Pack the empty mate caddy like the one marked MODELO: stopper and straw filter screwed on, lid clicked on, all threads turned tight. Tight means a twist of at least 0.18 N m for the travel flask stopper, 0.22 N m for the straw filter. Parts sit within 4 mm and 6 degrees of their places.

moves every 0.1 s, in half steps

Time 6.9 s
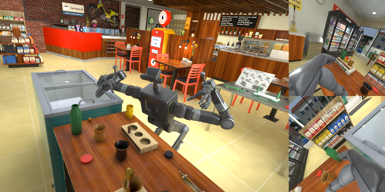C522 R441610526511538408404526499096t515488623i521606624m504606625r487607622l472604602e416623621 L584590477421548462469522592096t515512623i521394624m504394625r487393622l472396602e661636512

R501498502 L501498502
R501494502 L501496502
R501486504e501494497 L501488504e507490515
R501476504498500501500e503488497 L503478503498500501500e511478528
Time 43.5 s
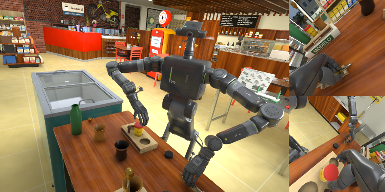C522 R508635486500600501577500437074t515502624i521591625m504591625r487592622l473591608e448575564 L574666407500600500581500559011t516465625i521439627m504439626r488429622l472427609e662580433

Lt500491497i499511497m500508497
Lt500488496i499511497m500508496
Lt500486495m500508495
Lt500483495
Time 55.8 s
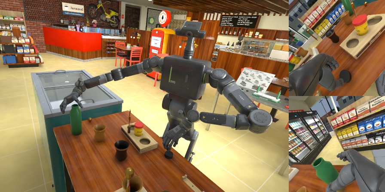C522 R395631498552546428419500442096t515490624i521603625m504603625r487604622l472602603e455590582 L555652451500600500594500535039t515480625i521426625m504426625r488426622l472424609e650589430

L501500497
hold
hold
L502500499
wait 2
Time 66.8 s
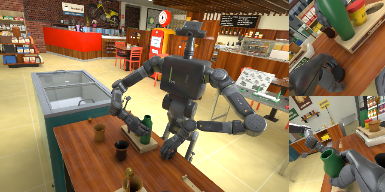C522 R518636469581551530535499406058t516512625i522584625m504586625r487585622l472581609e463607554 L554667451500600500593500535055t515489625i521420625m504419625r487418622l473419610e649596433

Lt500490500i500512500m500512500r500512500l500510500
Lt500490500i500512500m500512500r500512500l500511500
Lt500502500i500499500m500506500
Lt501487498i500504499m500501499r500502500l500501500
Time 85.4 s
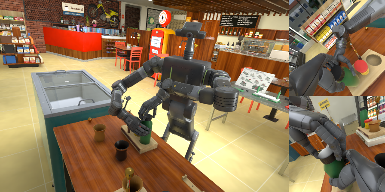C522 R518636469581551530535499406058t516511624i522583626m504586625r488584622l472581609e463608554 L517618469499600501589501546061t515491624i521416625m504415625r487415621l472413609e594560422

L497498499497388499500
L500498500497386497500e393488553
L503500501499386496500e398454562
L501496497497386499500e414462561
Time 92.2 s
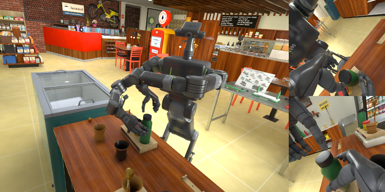C522 R513633467581551529535499406094t515492624i521600626m504602625r487602622l473597606e462606552 L521606473490599497406490468060t516491625i521416625m504416625r487416621l473413609e569552437

R426466479500506500500 L555456567494516527500e534444483
R414474479500512500500 L543464558497514518500e517464495
R402484481500518500500 L530472543498510513500
R402494483500520500500 L519480527499506509500
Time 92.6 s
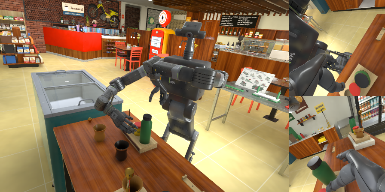C522 R495627463583551523527499404094t515492624i521600626m504602625r487602622l473597606e459601550 L529598485474596495406473479060t516491625i521416625m504416625r487416621l473413609e573542435

R414498485500520500500 L512490513499502504500
R434498490501516502500
R453498492501512502500
R469498495500508500500
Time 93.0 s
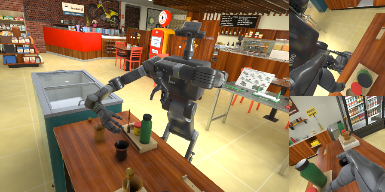C522 R479628460585551513515499401094t515492624i521600626m504602625r487602622l473597606e458599550 L530597486472596495406471480060t516491625i521416625m504416625r487416621l473413609e574542435

R487498498500504500500
hold
hold
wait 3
R506498500 L504498501
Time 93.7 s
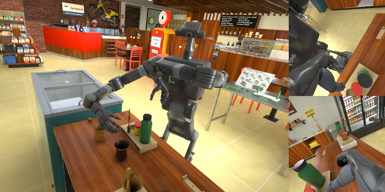C522 R477628459585551511514499401094t515492624i521600626m504602625r487602622l473597606e458599550 L530597486472596495406472479060t516491625i521416625m504416625r487416621l473413609e574542435

hold
hold
hold
B500500496
B501501486
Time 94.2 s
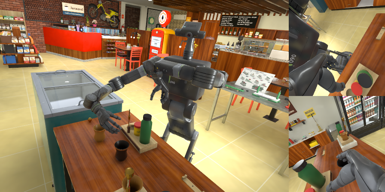C522 R477628459585551511513499401094t515492624i521600626m504602625r487602622l473597606e458599550 L530597486472596495406471480060t516491625i521416625m504416625r487416621l473413609e574542434

B502501471
B503502457
B503502446
B504502438
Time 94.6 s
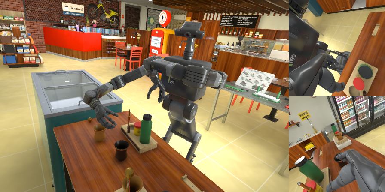C522 R469628470586551501501499400094t515492624i521600626m504602625r487602622l473597606e461599563 L525597491472596498405472491060t516491625i521416625m504416625r487416621l473413609e562542434

B505502431
B505503428
B505503428
B504503430
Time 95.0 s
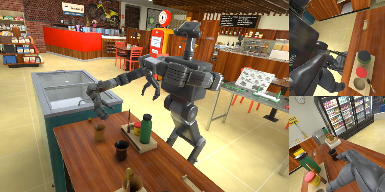C522 R457628493584551482480499402094t515492624i521600626m504602625r487602622l473597606e470599584 L516597500472596504405472512060t516491625i521416625m504416625r487416621l473413609e540542437

B504502435
B504502443
B503502454
B502501465
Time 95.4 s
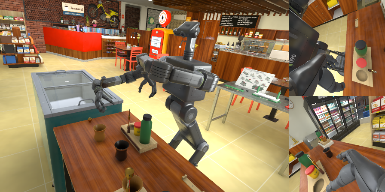C522 R451628513580551467463499407094t515492624i521600626m504602625r487602622l473597606e480599600 L511597510473596509408472528060t516491625i521416625m504416625r487416621l473413609e524542443

B501500479
hold
hold
hold
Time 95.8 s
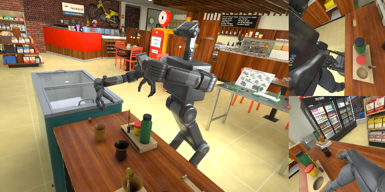C522 R451628517578551464459499409094t515492624i521600626m504602625r487602622l473597606e482599604 L511597512473596510410472532060t516491625i521416625m504416625r487416621l473413609e520542445

hold
hold
hold
hold
Rt500499500i501503499m501501500r500488500l500501500
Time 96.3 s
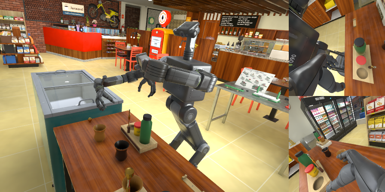C522 R451628517578551465459499409094t515492624i521600626m504602625r487601622l473597606e482599604 L511597512473596510410472532060t516491625i521416625m504416625r487416621l473413609e520542445

Rt500497499i502505498m501503500r500463492l502476504
Rt500496499i503506498m502504500r502442465l506448489
Rm502504500r503455450l507445462
Rm501502500r502480460l503470454
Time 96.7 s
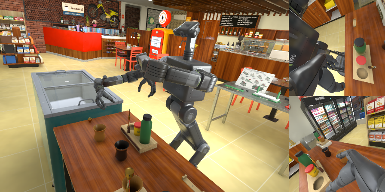C522 R451628517578551465459499409096t515488623i523602625m506606625r490540579l479538582e482599604 L511597512473596510410471532060t516491625i521416625m504416625r487416621l473413609e520542445

Rl500495470
Rl499503489
Rt500501500i500501500m500499500r500501495l501501495 Li500501500m500501500r500501500l500501500
R490504501503498510500t500506501i500495500m500493500 L498498492501490497500t499495500i500505500m500505500r500505500l500505500
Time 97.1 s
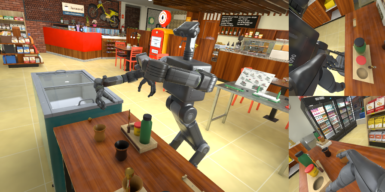C522 R451628517578551465460499409096t515489623i523603625m506605625r490540568l479539561e482599604 L511597512473596510409472531060t515491625i521417625m504416625r487416621l473414609e520542445

R473512502508494525500t500511501i500489500m500488500r500500497 L491498484505474494500
R459520503512492538500t500515501i500489500m500488500 L483498474508462491500t500496500i500505500m500505500r500505500l500504500
R449524504515490546500t500513500i500490500m500488500 L480498469511454488500t500496500i500504500m500504500r500504500l500503500
R446528507513488548500t500512500i500489500m500488500 L478498469510450486500t500496500l500503500e520514458
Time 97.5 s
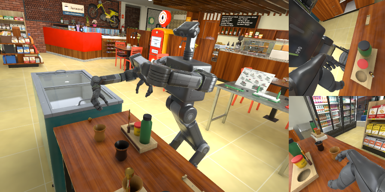C522 R440634518562574475466497406068t515505624i523588626m506589625r490540566l479539560e479596599 L506597506478597509402478501047t515485625i521423625m504423625r487422622l473420609e523545438

R446528507514488550500t500512500i500489500m500488500 L478498469510448486500t500496500i500502500e520514462
R447530506516490551500t500506500i500495500m500490500 L478498469508448487500t500500499l500499500e521514462
R446528507516490550500t500504500i500495500m500495500 L477498467511450488500t500499500l499500500e523518461
R448530508514488550500t500503500m500497500 L477498467511450488500l500501500e527514460
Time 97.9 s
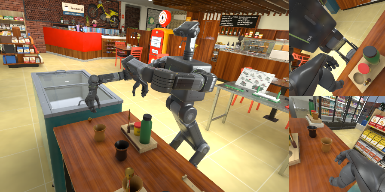C522 R426642521533594489476497403050t515514624i523579626m506578625r490540566l479539560e476592596 L501597500485598509408489463044t515483624i521424625m504423625r487423622l472421609e528548429

R447532506514488550500t500505499i500496499m500497499l500500499 L477498467510450486500i500499500l500501500
R453536504515490546500t500499500i500499500m500499500l500499500 L477498467510450484500
R459538504512492538500t499500500l500500501 L477498467509452482500
R476538503508496525500l500500501 L477498467507454477500
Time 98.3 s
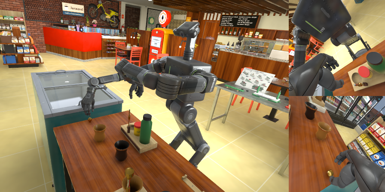C522 R415650522503600500483500401047t515516624i523577626m506577625r490540566l479539560e476593594 L496597493495599511427504432044t515482625i521423625m504423625r487423622l472421609e533552422

R492532502502498512500t500501500 L477498467506456473500e512512486
R500520500 L476498470503458470500e506508492
Rl500500499 L476500472502460468500e501512497
L477500474503462463500e495516504
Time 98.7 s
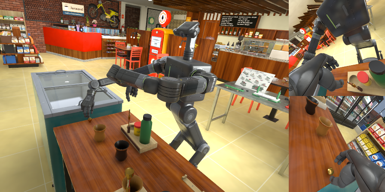C522 R414654523500600500484500401046t515516624i523577626m506577625r490540566l478539560e477594593 L491597487514598516455520413044t515482625i521423625m504423625r487423622l472421609e535554420

L479500473502464461500e494524506
L479502473502464461500e492536507
L481506474504466461500e494540506
L484512476504466459500e492550509
